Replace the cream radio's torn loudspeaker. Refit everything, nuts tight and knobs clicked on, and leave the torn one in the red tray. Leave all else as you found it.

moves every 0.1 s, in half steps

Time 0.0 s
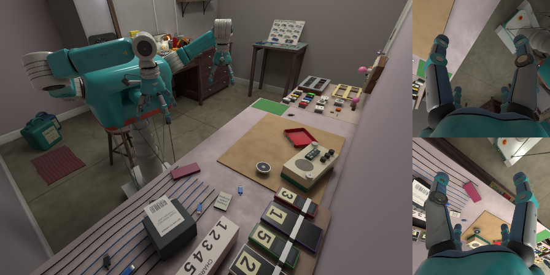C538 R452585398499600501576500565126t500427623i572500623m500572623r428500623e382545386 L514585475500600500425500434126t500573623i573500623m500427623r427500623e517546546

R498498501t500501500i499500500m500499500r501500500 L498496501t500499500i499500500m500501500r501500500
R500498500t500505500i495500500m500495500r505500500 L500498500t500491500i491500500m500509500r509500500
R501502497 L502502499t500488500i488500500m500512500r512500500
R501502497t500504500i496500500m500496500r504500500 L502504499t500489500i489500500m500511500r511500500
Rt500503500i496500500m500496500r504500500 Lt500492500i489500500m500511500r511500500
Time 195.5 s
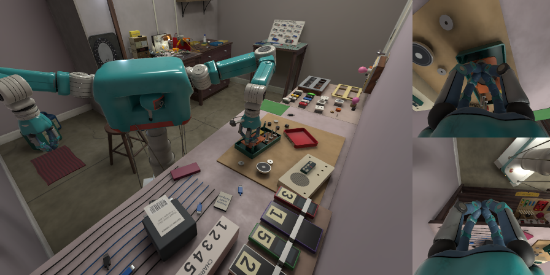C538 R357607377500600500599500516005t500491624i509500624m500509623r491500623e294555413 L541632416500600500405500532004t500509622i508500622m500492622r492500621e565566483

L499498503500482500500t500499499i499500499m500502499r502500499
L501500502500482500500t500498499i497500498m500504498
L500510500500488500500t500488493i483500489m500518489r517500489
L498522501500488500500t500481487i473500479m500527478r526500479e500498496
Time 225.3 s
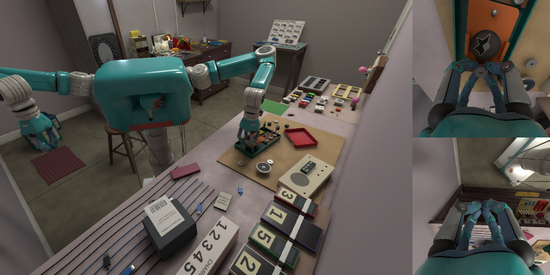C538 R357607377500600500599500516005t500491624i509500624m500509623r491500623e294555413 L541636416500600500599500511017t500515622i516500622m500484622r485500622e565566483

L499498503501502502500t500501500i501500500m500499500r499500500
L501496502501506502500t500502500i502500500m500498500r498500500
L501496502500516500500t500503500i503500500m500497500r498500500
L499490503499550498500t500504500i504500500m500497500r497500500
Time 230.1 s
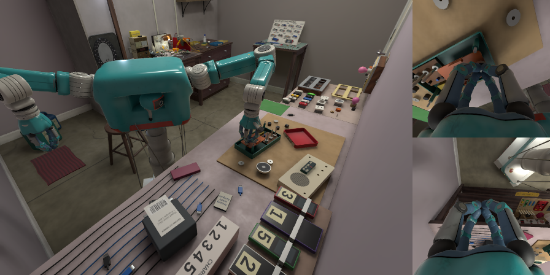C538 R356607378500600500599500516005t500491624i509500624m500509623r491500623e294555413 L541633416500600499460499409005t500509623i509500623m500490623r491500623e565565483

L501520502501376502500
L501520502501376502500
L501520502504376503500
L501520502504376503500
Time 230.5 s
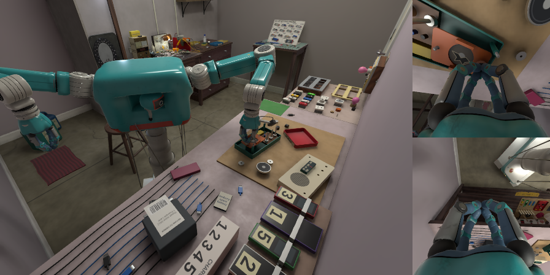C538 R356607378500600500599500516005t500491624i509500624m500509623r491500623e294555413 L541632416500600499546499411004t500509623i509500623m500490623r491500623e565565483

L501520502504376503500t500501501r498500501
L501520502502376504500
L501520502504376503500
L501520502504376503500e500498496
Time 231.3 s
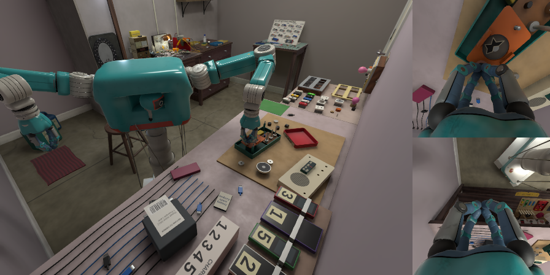C538 R356607378500600500599500516005t500491624i509500624m500509623r491500623e294555413 L541632416501600499576500565004t500509623i509500623m500491623r491500623e564565483

L501520502502426504500
L501520502501470502500
hold
L501520502503498501500r498500501
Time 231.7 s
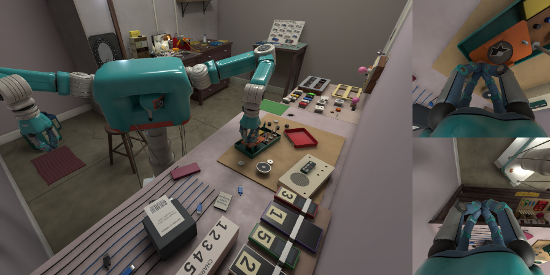C538 R356607378500600500599500516005t500491624i509500624m500509623r491500623e294555413 L541632416500600499560501580004t500509623i509500623m500491623r491500623e564565483

Lm500499500r498500500
Li502500501
L501518502
L501506502
L501494502501506502500
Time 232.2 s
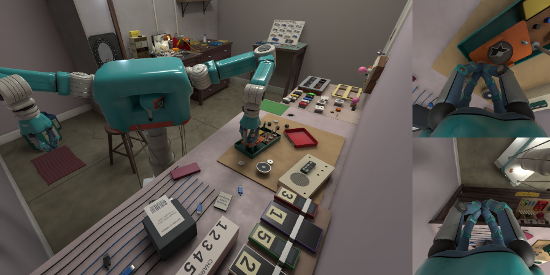C538 R357607378500600500599500516005t500491624i509500624m500509623r491500623e294555413 L541632416500600500560500580004t500509623i509500623m500491623r490500623e564565483

L501492502500538500500
L499492503499572498500t500501500i501500500r501500500
L499494503499588498500t500499499i499500499
L500496500498592501500
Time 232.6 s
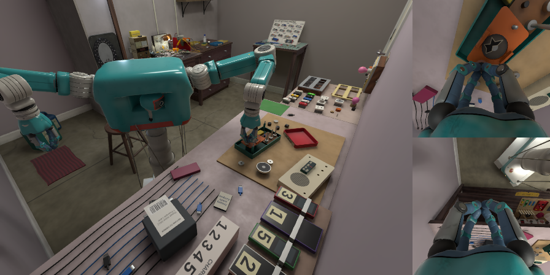C538 R357607377500600500599500516005t500491624i509500624m500509623r491500623e294555413 L541631416500600500589500546006t500510624i510500624m500491623r490500623e564565483

L500498500498594501500
L501498502500588500500
L499498503499556498500
hold
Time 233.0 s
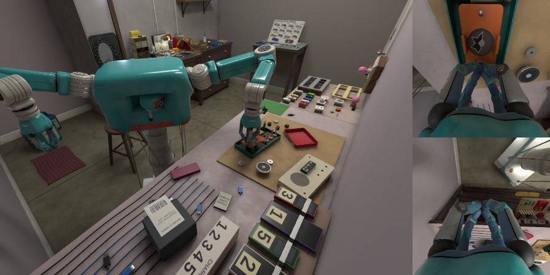C538 R357607377500600500599500516005t500491624i509500624m500509623r491500623e294555413 L541631416500600500599500490005t500509623i509500623m500491623r491500623e564565484

hold
hold
L500498500500518500500t500508500i508500500m500492500r492500500
L500498500500536500500t500514500i514500500m500486500r486500500
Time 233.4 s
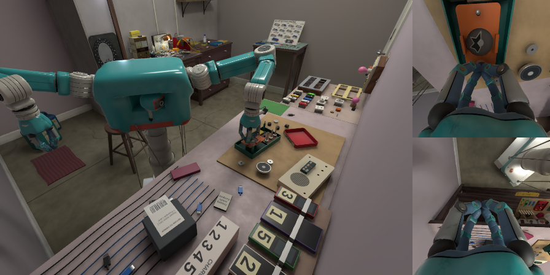C538 R357607377500600500599500516005t500491624i509500624m500509623r491500623e294555413 L541631416500600500599500483008t500511623i510500623m500489623r490500623e564565484

L501500502500542500500
L501500502500540500500
L500502500500540500500
L498504501500542500500
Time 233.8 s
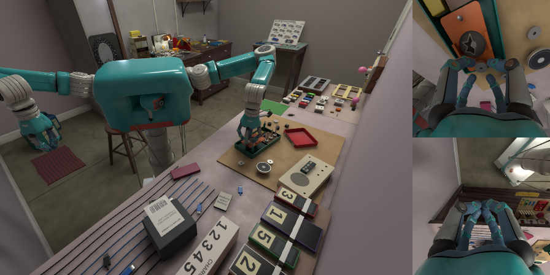C538 R357607377500600500599500516005t500491624i509500624m500509623r491500623e294555413 L541632416500600500591500458032t500523623i522500623m500478623r478500623e565565483

L498510501500540500500
L499512503500536500500
L501512502500522500500
L500508500
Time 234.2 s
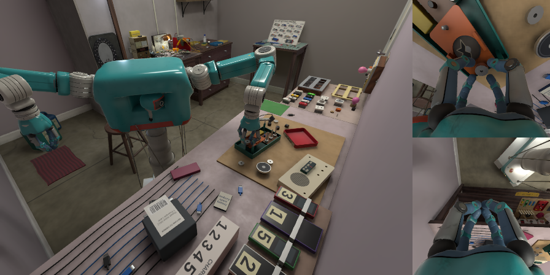C538 R357607377500600500599500516005t500491624i509500624m500509623r491500623e294555413 L541634416500600500575501434033t500523623i523500623m500477623r477500623e565566483

L500504500
hold
L499498503
hold
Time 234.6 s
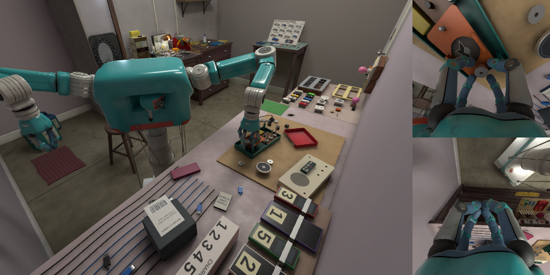C538 R357607377500600500599500516005t500491624i509500624m500509623r491500623e294555413 L541635416500600500575500434033t500523623i523500623m500477623r477500623e565566483

Lt500496500i496500500m500505500r504500500
Lt500495500i495500500r505500500
Lt500495500i495500500m500506500r505500500
Lt500495500i495500500m500506500r505500500
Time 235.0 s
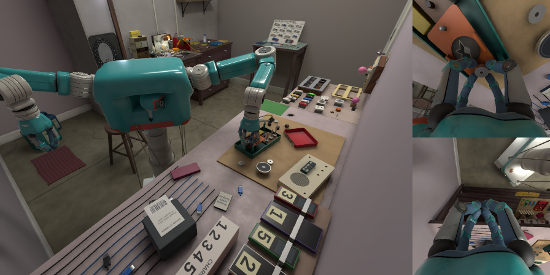C538 R357607377500600500599500516005t500491624i509500624m500509623r491500623e294555413 L541635416500600500575500434024t500519623i519500623m500481623r481500623e565566483

Lt500495500i495500500m500505500r505500500
Lt500497499i496500498m500505498r505500498
Lt500491495i487500493m500514492r514500493
Lt500486491i481500488m500521487r521500487
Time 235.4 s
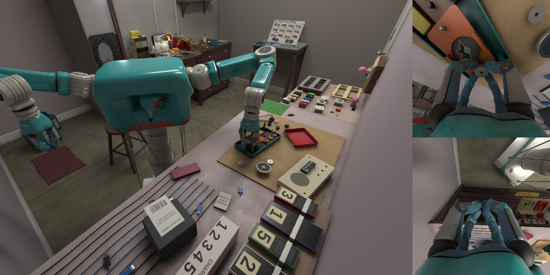C538 R357607377500600500599500516005t500491624i509500624m500509623r491500623e294555413 L541635416500600500575500434019t500517623i516500623m500484623r483500623e565566483

Lr520500488
L500496500500494500500t500487493i483500490m500519489r519500489
L500496500500482500500i483500491
L500496500500450500500
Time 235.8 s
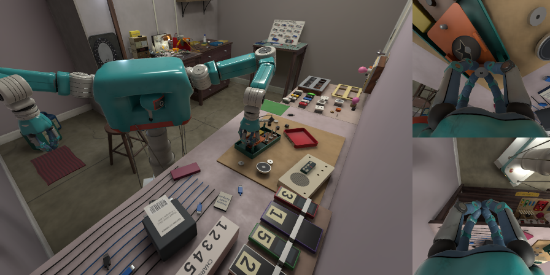C538 R357607377500600500599500516005t500491624i509500624m500509623r491500623e294555413 L541636416500600500579501438018t500516622i515500622m500485623r484500622e565566483

L501496502500418500500e498492501
L501496502500404500500
L501496502500406500500
L499496503500436500500
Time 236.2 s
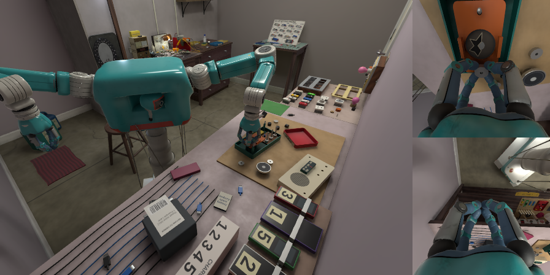C538 R357607377500600500599500516005t500491624i509500624m500509623r491500623e294555413 L541636416500600500599500490018t500516622i515500622m500485623r484500622e565565483

L499496503500470500500
hold
hold
hold
hold
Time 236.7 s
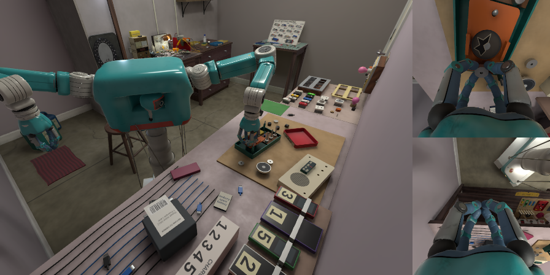C538 R357607377500600500599500516005t500491624i509500624m500509623r491500623e294555413 L541635416500600500599500511018t500516622i515500622m500485623r484500622e565565483

L500490500
L500484500
L498484501
hold
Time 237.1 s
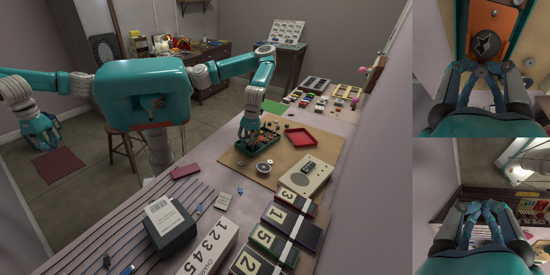C538 R357607377500600500599500516005t500491624i509500624m500509623r491500623e294555413 L541634416500600500599500511018t500516622i516500622m500485623r484500622e565565483

L498492501t500485492i481500489m500521487r521500488
Lt500483491i478500487m500524485r523500486
L500492500t500482489i476500485m500526483r526500483
hold
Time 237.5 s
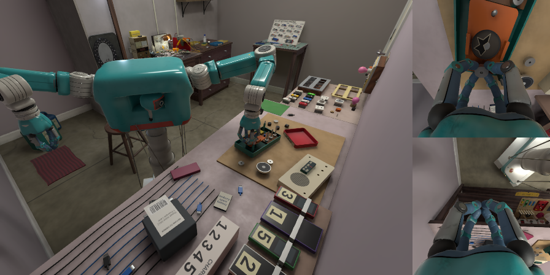C538 R357607377500600500599500516005t500491624i509500624m500509623r491500623e294555413 L541633416500600500599500511017t500516622i515500622m500485622r484500622e565565483

hold
hold
L499504503
L499510503
L499508503
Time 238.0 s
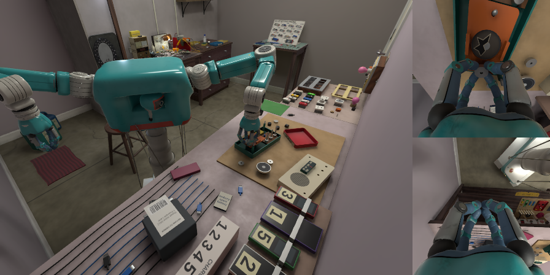C538 R357607377500600500599500516005t500491624i509500624m500509623r491500623e294555413 L541635416500600500599500511017t500516622i515500622m500485622r484500622e565565483

hold
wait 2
L501498502t500491495i487500494m500514493r514500493
L501498502500502500500t500501500i499500500m500501500r501500500
L501496502500506500500t500501500i501500500m500499500r499500500
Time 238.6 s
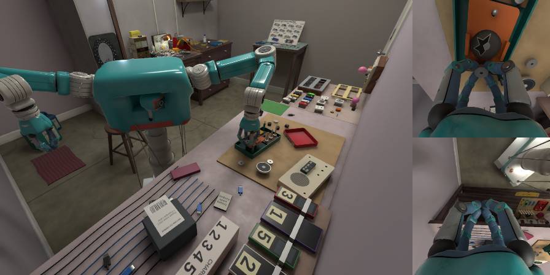C538 R357607377500600500599500516005t500491624i509500624m500509623r491500623e294555413 L541635416500600500599500510019t500516622i516500622m500484623r483500623e565566483

L501494502500516500500t500502500i503500500m500498500r498500500
L501490502500550500500t500503499i503500499m500497499r497500499
L498484501499586498500i503500499m500497499
L498480501499602498500t500502500
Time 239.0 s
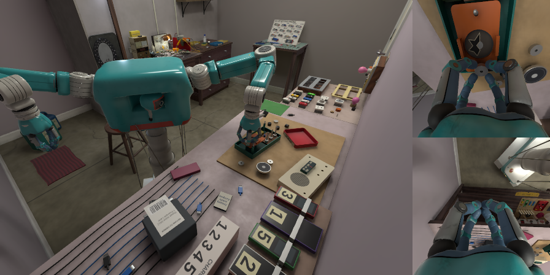C538 R357607377500600500599500516005t500491624i509500624m500509623r491500623e294555413 L542634416500600500599500484024t500519622i518500622m500481623r481500622e565565483

L500482500500598500500t500502501i503500501m500497501r498500501
L501488502500562500500t500502501m500497501r498500501
Lt500502501i503500501r498500501
L498496501498504501500r498500500
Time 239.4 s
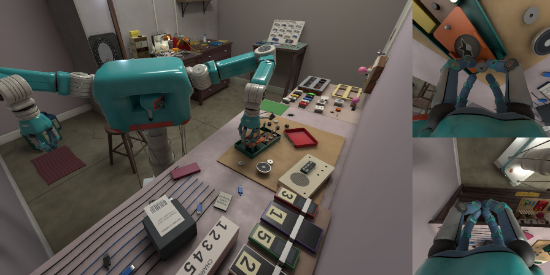C538 R357607377500600500599500516005t500491624i509500624m500509623r491500623e294555413 L541632416500600500575500434030t500522623i522500623m500478623r479500623e565565483

hold
L501498502500500500500t500501500r499500500
L501498502500508500500t500496500i497500500m500504500r504500500
L501498502500546500500t500488500i489500500m500512500r511500500
